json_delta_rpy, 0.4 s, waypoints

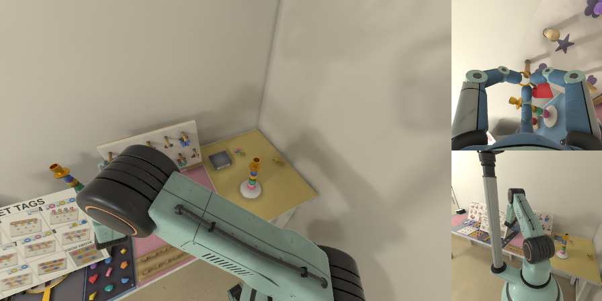R 571 398 1067, 100 0 5, 5 0 -100, 16, tips 0 -17 131, 13 7 131, -14 8 131. Base. Head -25 47. Camera 42 176 1562, 62 -29 -73, -42 -91 0

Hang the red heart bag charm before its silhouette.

{"arm": {"position": {"x": 25.6, "y": -0.3, "z": -1.9}, "rotation": {"roll": 0.7, "pitch": -3.9, "yaw": -0.2}, "grip": 0.09, "thumb": {"thumb_x": 0.0, "thumb_y": 0.6, "thumb_z": 0.8}, "index": {"index_x": -1.2, "index_y": -0.6, "index_z": -0.1}, "middle": {"middle_x": 2.1, "middle_y": -1.2, "middle_z": -0.1}}, "base": {"forward": 0.0, "left": 0.2, "turn_left": 0.0}}
